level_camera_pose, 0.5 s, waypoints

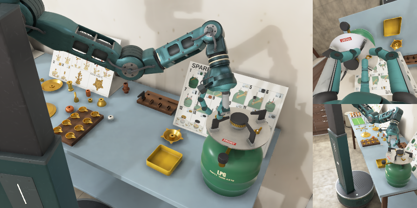R 191 600 750, 2 100 -8, -29 9 95, 26, tips 0 -22 153, 18 11 152, -18 10 152. Base. Camera 928, 0 61 80, 100 0 0
R548650437502600492471509595026t500500500i500500500m500500500 B500500500

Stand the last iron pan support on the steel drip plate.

R524661480501600495446505584026
